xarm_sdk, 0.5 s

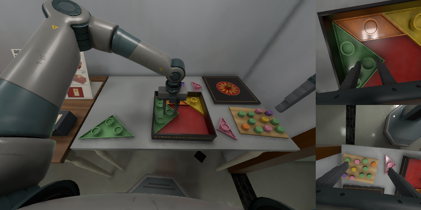R 392 -473 1010, 0 0 -100, 0 100 0, 128. L 498 -38 816, 0 0 -100, 3 -100 0, 49. Base. Camera 132 3 1290, 66 5 -75, 7 -100 0
right.set_servo_cartesian([392.1, -472.9, 1009.8, 179.9, -0.1, -180.0])
right.set_gripper_position(850)
left.set_servo_cartesian([497.9, -37.7, 816.1, -179.9, 0.1, 2.0])
left.set_gripper_position(326)
base.move(0.0, 0.0, 0.0)

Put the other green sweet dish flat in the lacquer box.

right.set_servo_cartesian([392.3, -473.0, 1009.8, 179.9, -0.1, -180.0])
left.set_servo_cartesian([489.2, -1.9, 872.7, -179.8, 0.1, -7.8])
left.set_gripper_position(352)
base.move(0.0, 0.1, 0.0)
